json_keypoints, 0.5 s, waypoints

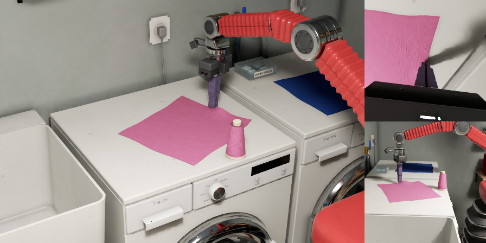R 746 111 26, -2 5 -100, 36 -93 -6, 3. Camera -773 1144 974, 75 -45 -49, -51 -86 0
{"arm": {"points": [748.3, 104.4, 146.0, 741.6, 121.5, 26.9, 749.7, 100.3, 25.5]}}

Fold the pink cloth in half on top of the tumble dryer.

{"arm": {"points": [746.4, 109.8, 163.6, 739.2, 128.0, 44.5, 748.2, 104.7, 43.0]}}
